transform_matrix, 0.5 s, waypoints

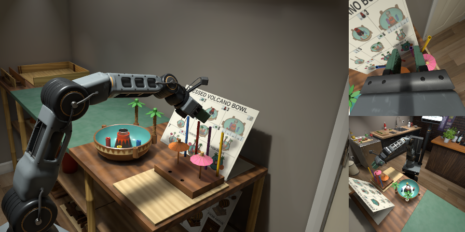R 606 -247 268, 59 -53 -61, -67 -74 0, 32. Base. Camera -345 -635 668, 82 43 -37, 49 -87 6
matrix: 0.449 -0.672 0.589 0.606 -0.412 -0.741 -0.530 -0.247 0.793 -0.005 -0.610 0.268; gripper: 0.032
base: 0.000 0.000 0.000

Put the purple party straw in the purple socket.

matrix: 0.447 -0.678 0.583 0.608 -0.418 -0.735 -0.534 -0.263 0.791 -0.005 -0.612 0.252
